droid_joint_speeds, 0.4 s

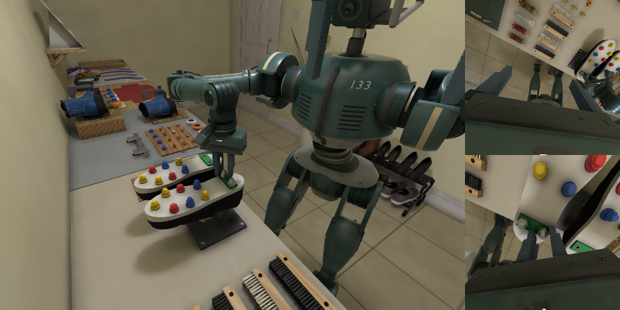R joints 85 45 -78 121 -88 99 51, 374 -149 173, -1 1 -100, 43 -90 -1, 26. L joints 148 15 -131 60 -34 105 -148, 471 152 481, 0 0 -100, 0 -100 0, 110. Torso joints 372. Base. Camera 728 203 527, -63 -58 -52, -68 74 1

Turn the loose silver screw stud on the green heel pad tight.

[0.01, 0.00, 0.03, 0.00, 0.02, 0.02, -2.02, 0.77, 0.00, -0.02, 0.00, -0.05, 0.00, 0.03, -0.01, 0.00, -0.011, 0.000, 0.000, 0.000]
